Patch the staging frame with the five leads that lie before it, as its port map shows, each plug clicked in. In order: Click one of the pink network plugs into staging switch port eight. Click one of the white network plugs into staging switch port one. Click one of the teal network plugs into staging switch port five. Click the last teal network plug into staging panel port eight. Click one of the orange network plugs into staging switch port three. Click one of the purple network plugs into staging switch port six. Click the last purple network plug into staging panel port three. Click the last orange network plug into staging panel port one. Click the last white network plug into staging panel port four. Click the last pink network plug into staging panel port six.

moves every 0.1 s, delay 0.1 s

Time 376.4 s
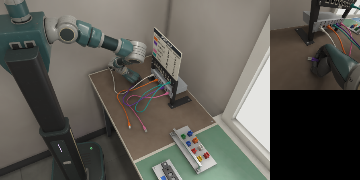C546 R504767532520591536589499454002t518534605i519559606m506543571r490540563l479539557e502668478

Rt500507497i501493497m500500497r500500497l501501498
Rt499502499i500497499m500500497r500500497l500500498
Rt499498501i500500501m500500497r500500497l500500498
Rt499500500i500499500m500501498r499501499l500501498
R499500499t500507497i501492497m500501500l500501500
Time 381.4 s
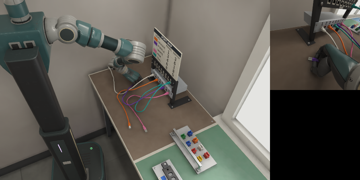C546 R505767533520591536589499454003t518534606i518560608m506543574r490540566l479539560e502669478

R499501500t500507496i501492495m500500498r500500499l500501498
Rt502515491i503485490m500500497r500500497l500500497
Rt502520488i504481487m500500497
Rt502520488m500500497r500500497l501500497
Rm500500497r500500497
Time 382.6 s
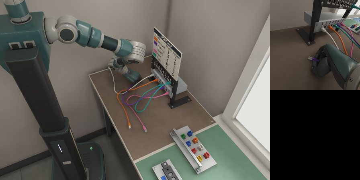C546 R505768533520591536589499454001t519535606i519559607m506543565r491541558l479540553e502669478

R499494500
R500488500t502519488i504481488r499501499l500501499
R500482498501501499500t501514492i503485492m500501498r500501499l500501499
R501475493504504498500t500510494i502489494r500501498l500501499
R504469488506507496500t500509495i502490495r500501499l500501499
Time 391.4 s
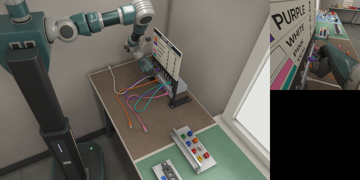C546 R533728510550584521538500408007t518531606i518563608m506544574r490540565l478540558e510618488

Rt500504500i501495500
Rt500503500i501495500
Rt500499500i500495500
Rt500497500i500495500
Rt501506496i502492495m500500499r500501498l500500499
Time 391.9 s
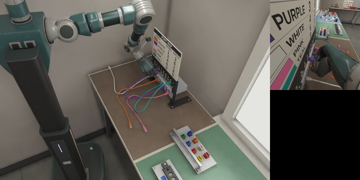C546 R533728510550584521538500407000t518535607i519556609m506544574r490540567l479539560e510618488

Rt502516491i503486490m500500497r500500497l500500497
Rt503523486i504482485r500500497l501500497
R501498501m500500497r500500497l501501497
R503497501i504481486m500500497r500500497l501501497
R505497502t503521487m500500497r500500497
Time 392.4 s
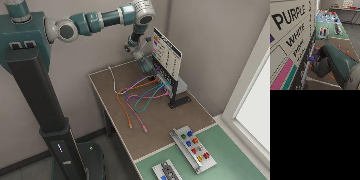C546 R533728510550584521538500407000t517536606i519554608m506544571r490540563l479539556e510618488

R507498503m500500497r500500497l500500498
R508499505
R510499505i505480485m500500497r500501497l500500498
R511499506
R513499506m500500497l500501498
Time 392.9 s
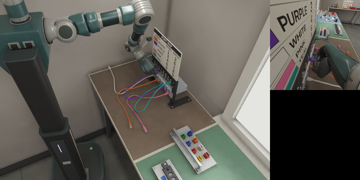C546 R534728510549585520538500407000t515536605i519554608m507544566r491540559l479540553e510618488

R514499507r499501499
R515499507
R517499508
R519499509t506520489m500501499r500501499l500501500
hold
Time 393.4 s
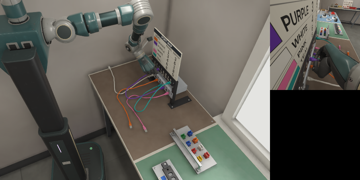C546 R534728511549585520537501407000t514537604i519554608m507544564r490541557l479541551e510619488

hold
R517499508
R514499507
R512499505
R510499504
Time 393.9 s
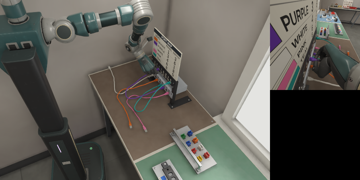C546 R534728511549585520537501407000t514537604i519554608m507545563r490542556l478542551e510619488

R507499503
R505499502
R503499500
R500499499
R498499498
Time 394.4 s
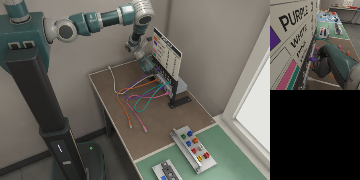C546 R534728511550584521538501407000t515537605i519554608m507545563r490542556l478542551e510619488

R496499497
hold
hold
hold
Rt504519489i504483487m500500501r500501500
Rt503510495i502493493m500499505r500498502l501499503
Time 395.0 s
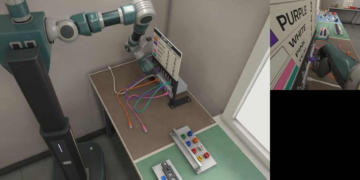C546 R534728510550584521538500408000t516536606i519554608m507545563r490542556l478542551e510618488

Rt502499500i500505499m500501507r500498505l501498507
Rt501494502i499509500m500499509r500498508l500498505
Rt500493502i498509500m500499507r500500507
Rt500495501r500500504l500500502
Rt500499499i499501500r500500502
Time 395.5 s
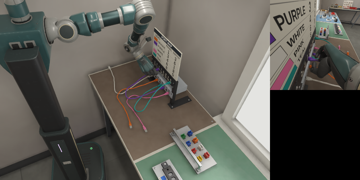C546 R533728510550584521538500407008t517531607i518563607m507544573r490540565l478539557e510618488

Rm499500501
R497496498i500499500l501500501
R494488497
R486481492500502500500
R476479485500506501500
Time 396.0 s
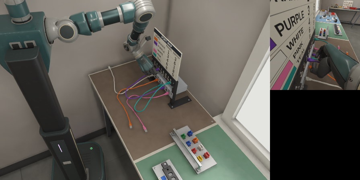C546 R531724509550584520537500407008t517530606i518564608m506543574r490540566l479539559e509613489

R469483477499512502500
R468488472499516502500
R470493469499519502500
R472497468500520502500
R475501469500520502500
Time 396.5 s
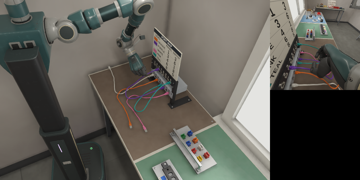C546 R516718494551586506510500401008t517530606i518564608m506543574r490540566l479539559e507607490

R479505470500519502500
R483509472500520502500
R485512472500520502500
R487513472500520501500
R488513472500519501500
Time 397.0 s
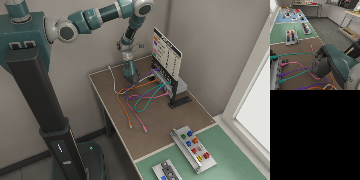C546 R508723480548587490479500402008t517530606i518564608m506543574r490540566l479539559e508608488

R488513473500519501500
R487513473500519501500
R487514473500520501500
R488513472500520501500
R489515472501519500500
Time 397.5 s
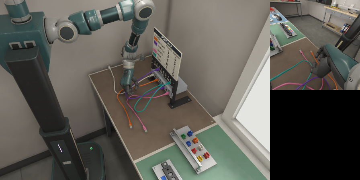C546 R502730465540588474446500416008t517530606i518564608m506543574r490540566l479539559e509611487

R488518472501519500500
R489523473500519501500
R491529474500519501500
R492536475500519500500
R493540476500518500500
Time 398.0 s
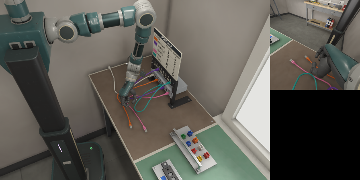C546 R497742451528588462420500439008t517530606i518564608m506543574r490540566l479539559e511620485

R494538478501516500500
R495533481501514500500
R495525486500510500500
R496517491500507500500
R498509495500504500500
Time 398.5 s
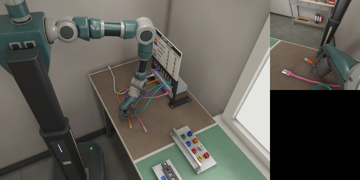C546 R494759441518588456408499461008t517530606i518564608m506543574r490540566l479539559e512637479

R498505497500502500500
R498503498500501500500
hold
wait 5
R499500501
hold
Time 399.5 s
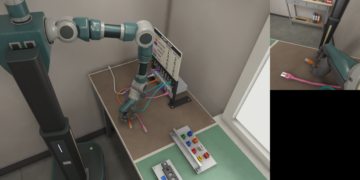C546 R493761439516588456407499464008t517530606i518564608m506543574r490540566l479539559e512641478

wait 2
R499500499500501499500
R500501497499502498500
R501502496499502497500
R502503496499502497500
R502503496498502497500
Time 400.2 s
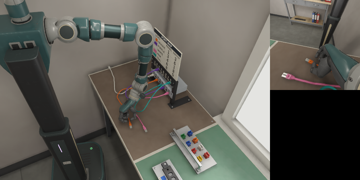C546 R494762439517587455406501466008t517530606i518563608m506543574r490540566l479539559e512641478

R502503496
R501504497499501498500
R501504497499501498500
R500505498499501498500
R500505499499501499500
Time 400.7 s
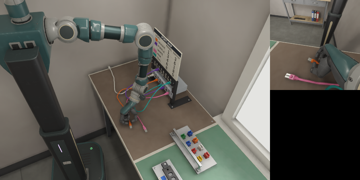C546 R496764437520586452405504469008t517530606i518564608m506543574r490540566l479539559e511644477

R500505499499501499500
R500505500
R499505500
R498506500
R499506500
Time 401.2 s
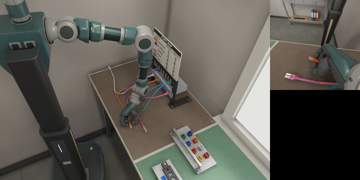C546 R496767436520585451405505470008t517530606i518564608m506543574r490540566l479539559e511647476

R499499500i500500501
hold
hold
hold
hold
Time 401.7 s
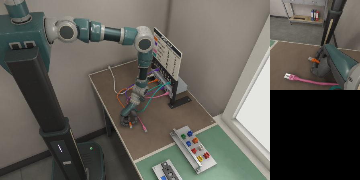C546 R496767436520585451405505470008t517531606i518563608m506543574r490540566l479539559e511647476

hold
Rt500502500i500497500
Rt500505500i500495500
Ri500495500
Ri501495500
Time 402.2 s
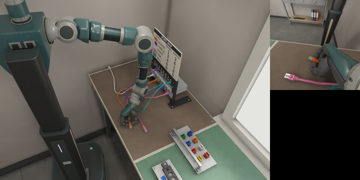C546 R496767436520585451405505470003t517533606i518560608m506543574r490540566l479539559e511647476

Rt501501499i501496498
R500501500t501510494i502488493m501500497r500500498l500500498
Rt502518489i503482488r500500497
Rt502515492i503486492m500500497r500500497l500500497
R499501499m500500497r500500497
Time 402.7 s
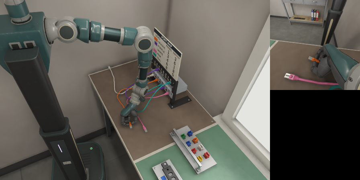C546 R496767436520585451405505470002t518534606i519558608m507543572r490540564l479540557e511647476

Rm500500497r500500497l501501498
Rt502517490i504484490m500500497r500500497l501501498
Rt502519488i504483488m500500497r500500497l500501498
Rt502521487i504481487m500500497r500500497l500500498
Rm500500497r500501497l500500498
Rm500500497l500501498
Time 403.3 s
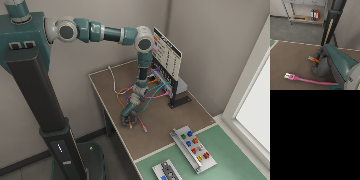C546 R496767436520585451405505470002t518534607i519558608m507544566r491540559l479541553e511647476

Rm500501498
Rr499501499l500501499
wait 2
R499497500m500501499r500502499
R499494500
R499488499t502519488i503482488
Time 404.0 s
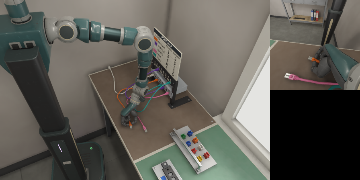C546 R496767436520585451405505470002t518534607i519558608m507545563r490542556l478542551e511646476

R499482500500499500500t502515491i503486491m500500499r500501499l500500499
R502474506500495501500t501510494i501490494
R505468512499490501500t501509495
R507465518499485502500
R508465522498483502500i502491495m500500501
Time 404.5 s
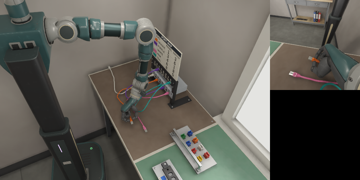C546 R498756438523585452407504463003t518534607i518558608m507545562r490543555l478542550e512636479

R508466526497482502500
R506467528496481501500t501511494i502490494r500500501l500500501
R504469532495482500500
R502472535495483498500t501513493i502488493
R501473536494483497500t502515491i503486491
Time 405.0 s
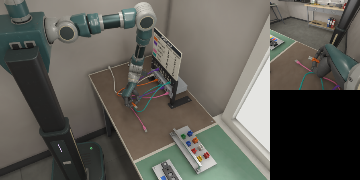C546 R502739452536583458424499435003t518534606i518558608m507545563r490543556l478542551e511622484

R501474537494483497500t502517490i503484490
R501474537495483497500t502515491i503486491
R501474536495482497500t502517490i503484490
R501476535495482496500t502519488i503483488
R502479534496482496500t503521487i504481487
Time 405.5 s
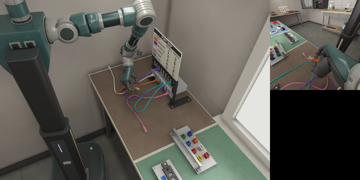C546 R504723474554577466451496413002t518534607i519558608m507545563r490543556l478542551e511620485

R505483531498481498500
R508487528499481499500
R509492525499481500500t502519488i504482488
R510495523500481501500t502516490i503485490l501500499
R511496522500481502500t501512493i502489493m500500499r499500499
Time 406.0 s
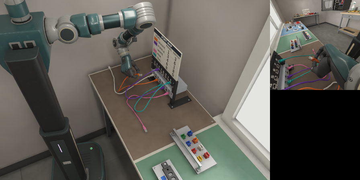C546 R508716491565574484482494402002t518534607i519557608m507545563r490543556l478542551e511623485

R511496522500481502500t501509495i501491495
R511496522500481501500
R511496522500480501500
R511497521500481502500
R510497521499481502500
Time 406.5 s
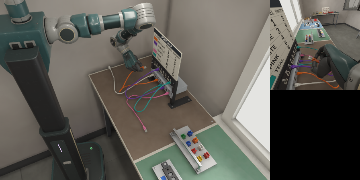C546 R514715502565576504513493401003t518534607i518557608m507545562r489543555l478542550e511623485

R509500519499481503500
R507504516499482506500
R504508512499484508500
R502512509498485509500
R502515507497485510500
